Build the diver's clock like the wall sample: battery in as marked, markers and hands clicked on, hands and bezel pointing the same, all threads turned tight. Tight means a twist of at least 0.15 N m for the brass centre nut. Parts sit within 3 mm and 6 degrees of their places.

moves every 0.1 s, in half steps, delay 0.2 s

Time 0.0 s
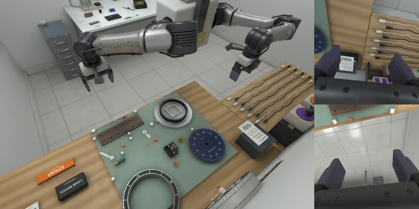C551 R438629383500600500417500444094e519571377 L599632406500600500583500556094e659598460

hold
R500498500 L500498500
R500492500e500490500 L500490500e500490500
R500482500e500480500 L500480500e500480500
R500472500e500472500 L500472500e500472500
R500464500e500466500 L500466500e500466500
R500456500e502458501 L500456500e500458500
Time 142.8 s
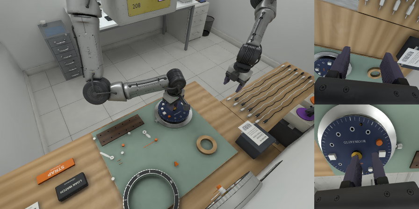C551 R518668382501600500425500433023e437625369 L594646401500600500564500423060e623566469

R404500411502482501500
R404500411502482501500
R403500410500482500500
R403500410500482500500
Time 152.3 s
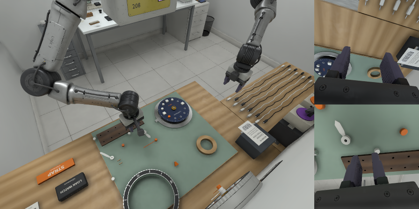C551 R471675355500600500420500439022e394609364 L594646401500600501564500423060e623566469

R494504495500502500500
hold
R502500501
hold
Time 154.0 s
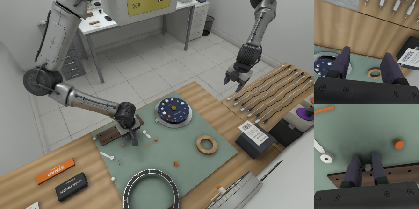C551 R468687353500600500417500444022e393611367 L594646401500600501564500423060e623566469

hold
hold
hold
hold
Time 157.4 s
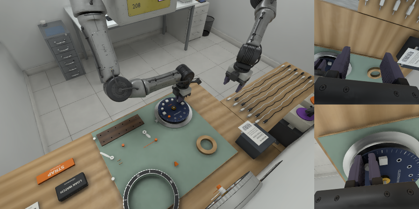C551 R533678406500600500556500417011e460622371 L594646401500600501564500423060e623566469

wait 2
R500508500
R500514500502502501500
R500520500
R500526500
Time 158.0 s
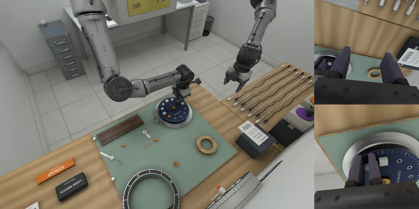C551 R533679406500600500557500418011e460622371 L594646401500600501564500423060e623566469

hold
hold
R498510499
R498500499501500498510
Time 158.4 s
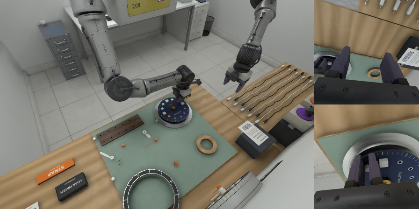C551 R533679406499600500556501417012e460623372 L594646401500600501564500423060e623566469

R498498499501500498506
hold
R500498500
hold
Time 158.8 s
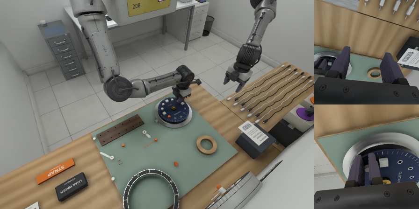C551 R533679406500600500556500417011e460623371 L594646401500600501564500423060e623566469

hold
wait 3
R500490500
R498482499
R494478495
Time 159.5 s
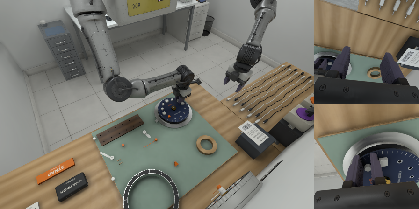C551 R533679406500600501556501417017e459623371 L594646401500600501564500423060e623566469

R489482492497500500500
R487494490
R490508493
hold
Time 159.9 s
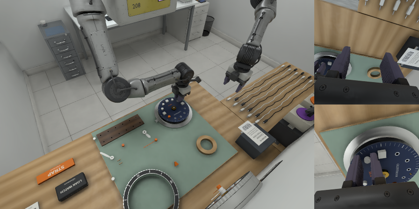C551 R531675405500600499556500417017e458622369 L594646401500600501564500423060e623566469

hold
R500500500
R500500500500500500489
hold
hold
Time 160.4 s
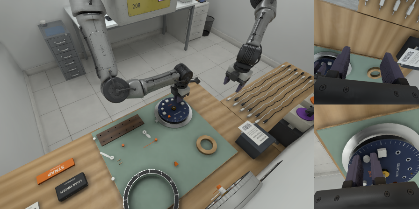C551 R530676405500600499556500417017e457622369 L594646401500600501564500423060e623566469

hold
hold
hold
R500504500
R500508500
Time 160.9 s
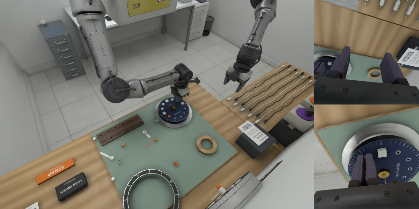C551 R530676405500600499556500417003e457622369 L594646401500600501564500423060e623566469

R500512500
R500514500
R500518500
R500526500
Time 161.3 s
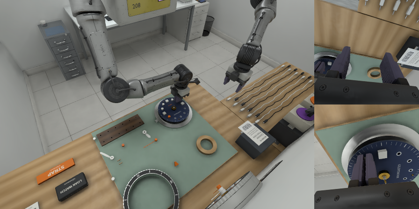C551 R530677405500600499556500417003e457622369 L594646401500600501564500423060e623566469

R498528499
hold
R498520499
R498506499
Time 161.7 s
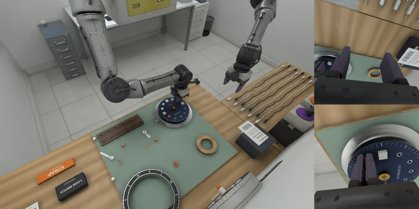C551 R530677405500600500556500417003e457622370 L594646401500600501564500423060e623566469

R498500499
R500498500
hold
hold
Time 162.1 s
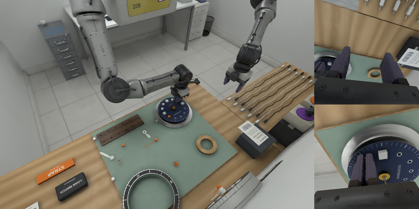C551 R530677405500600500556500417003e457622369 L594646401500600501564500423060e623566469

hold
R500482500500500500520e503492490
R496466495
R482460471500502500500
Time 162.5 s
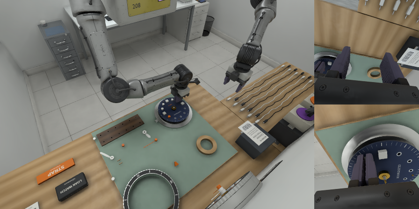C551 R530677405500600499556500417003e457622369 L594646401500600501564500423060e623566469

R461468446500504500500
R441482418500506500500
R430494403500506500500
R425498397500506500500
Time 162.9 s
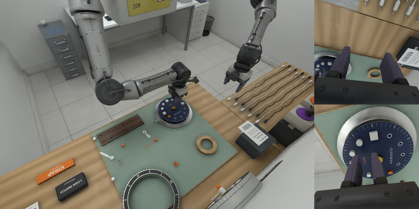C551 R525669397500600499555499416023e453619363 L594646401500600501564500423060e623566469

R424500398502508501500
R427502398500508500500
R427502398500508500500
R425500397500508500500
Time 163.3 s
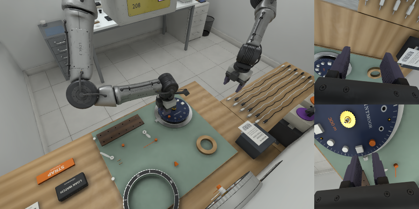C551 R509669375500600500550500413023e434613353 L594646401500600500564500423060e623566469

R425500397500508500500
R427500398500506500500
R427500398500506500500
R427500398500508500500e446452485
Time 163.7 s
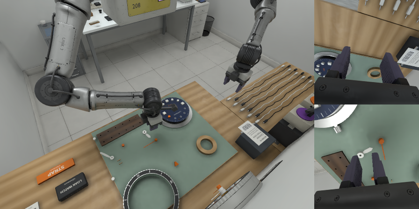C551 R493669353500600500545500411023e416603347 L594646401500600500564500423060e623566469

R426500395500508500500
R426500395500508500500
R427500398500508500500
R427500398500506500500
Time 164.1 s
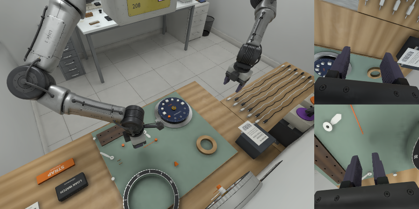C551 R478669331500600500540500409023e404593344 L594646401500600500564500423060e623566469

R428502399500506500500
R432512407499506502500
R445522424497506500500
R466534455
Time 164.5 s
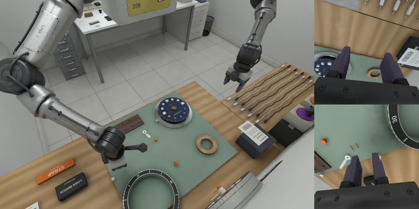C551 R462669309500600501536500407023e398587343 L594646401500600500564500423060e623566469

R488536486500502500500
R502526501
R502510501
hold
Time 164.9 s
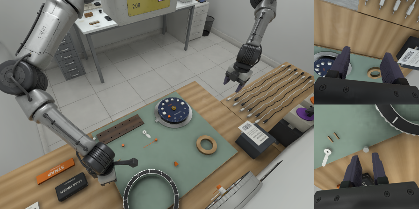C551 R456676301500600500534500406023e399589344 L594646401500600501564500423060e623566469

hold
R502514501
R500530500
R500536503
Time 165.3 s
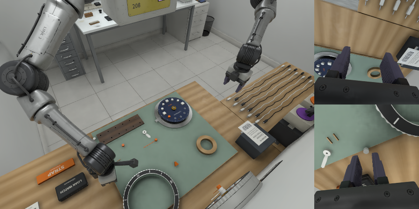C551 R456676301500600500533500406023e400589344 L594646401500600501564500423060e623566469

R499534502
R499530502
R500526500
R500516500
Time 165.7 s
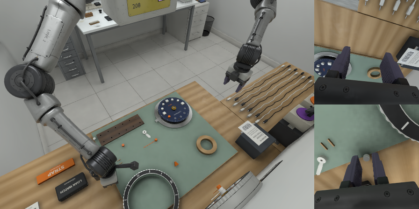C551 R456684301500600500533500406023e403593345 L594646401500600501564500423060e623566469

hold
hold
R500498500499500502477
hold
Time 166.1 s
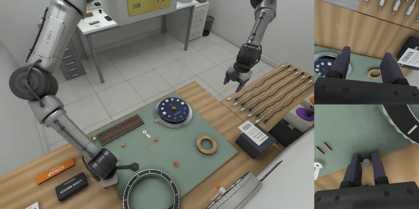C551 R456687301500600500533500406023e404595345 L594646401500600501564500423060e623566469

hold
hold
hold
hold
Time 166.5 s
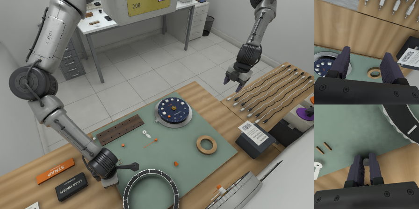C551 R456686301500600500533500406012e404595345 L594646401500600501564500423060e623566469

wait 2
R503484502
R510468510
R530460533e485480494
R556464559e494488495
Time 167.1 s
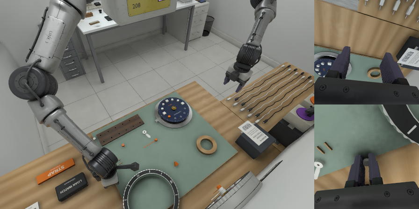C551 R457685301500600500534500406011e404594345 L594646401500600501564500423060e623566469

R575468581e504500498
R583470589501500498500e516510499
R585474593
R585482593
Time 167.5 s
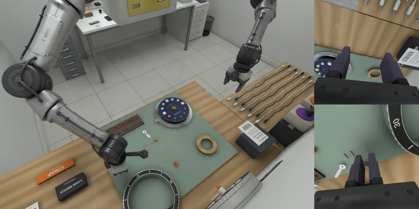C551 R467677312500600499533500406011e402592344 L594646401500600501564500423060e623566469

R587490595
R589496594
R588498596
R587500595
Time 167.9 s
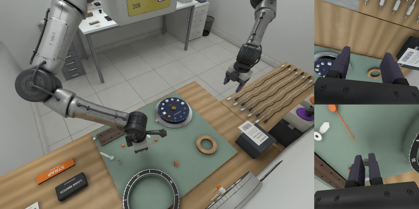C551 R485673332500600500533499406011e409597345 L594646401500600501564500423060e623566469

R587502595
R587502595
R588502596e586536525
R587504595
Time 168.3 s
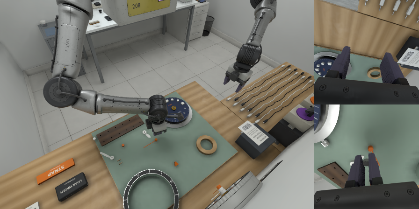C551 R503673353500600500533500406011e424607348 L594646401500600501564500423060e623566469

R588506593
R585510593
R581512588
R573512577
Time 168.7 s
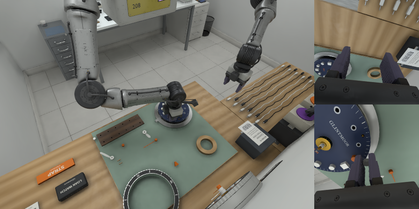C551 R522674373500600500533500406011e443614355 L594646401500600501564500423060e623566469

R552510557
R534506538
R516504519
hold
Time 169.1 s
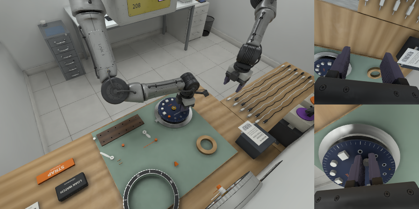C551 R537676390500600500533500406011e459619365 L594646401500600501564500423060e623566469

hold
hold
hold
R500504500
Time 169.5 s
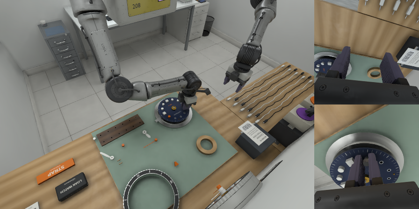C551 R539677392500600500533500406011e462619367 L594646401500600501564500423060e623566469

R501508498
R500510500
R500506500
R500506500
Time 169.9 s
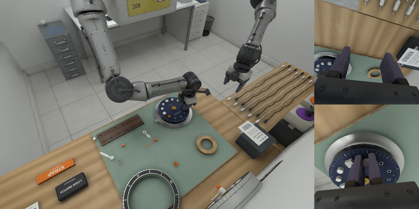C551 R539678392500600500533500406011e462620367 L594646401500600501564500423060e623566469

hold
hold
R500510500502500501500
R500516500
R500522500
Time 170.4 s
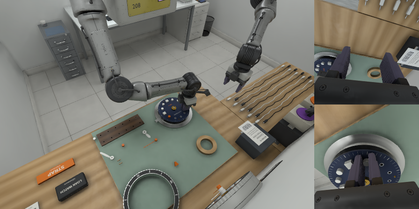C551 R539678392500600500533500406011e462620368 L594646401500600501564500423060e623566469

R500526500
hold
hold
R500510500
